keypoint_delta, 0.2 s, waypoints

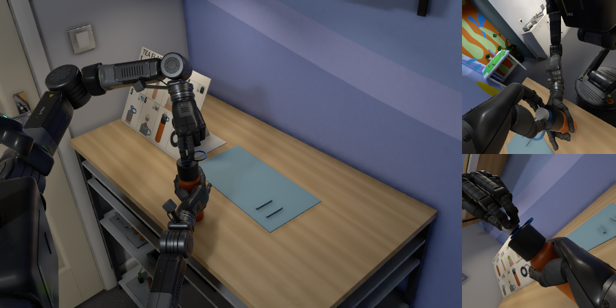R -185 785 1025, -46 -2 89, 88 -13 45, 25, tips 25 39 122, 20 100 125, 3 59 122, -15 65 123, -31 111 98. L -161 677 995, -1 100 -1, -25 0 97, 19, tips 15 -29 124, 24 -63 125, 6 -63 126, -10 -43 56, -22 -42 51. Base. Camera 900, -4 57 82, 100 6 0

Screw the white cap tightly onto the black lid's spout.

R500500500513498506488502493t498530487i501496501m501492497r501492498l500500500 L500499499503501488497501515t499500500i500501500m500501500r500500500l501501501 B500500500
